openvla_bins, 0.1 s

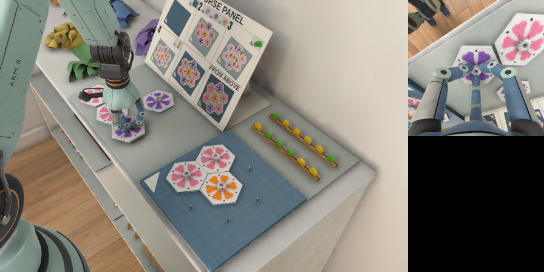R -212 -33 1035, 0 67 74, 35 -69 63, 15, tips 0 -15 146, 14 8 146, -14 8 146. Base. Camera 776, -1 -68 -73

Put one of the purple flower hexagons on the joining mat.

133 125 115 128 126 125 1 128 128 128 128 128 128 128 128 128 128 128 128
